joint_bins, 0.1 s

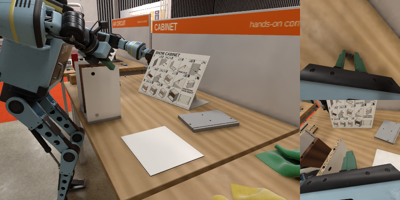R joints 100 113 -82 125 133 -48 -60, 362 -412 1013, 47 60 -64, 79 -62 1, 0. L joints 98 26 -94 56 62 -72 90, 666 296 784, 21 27 -94, 78 -62 0, 26. Torso joints 427. Base. Camera 396 -1169 1139, 15 93 -33, 99 -15 1

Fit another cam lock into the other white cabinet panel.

128 128 128 128 128 128 128 0 128 127 128 127 128 128 128 60 128 128 128 128
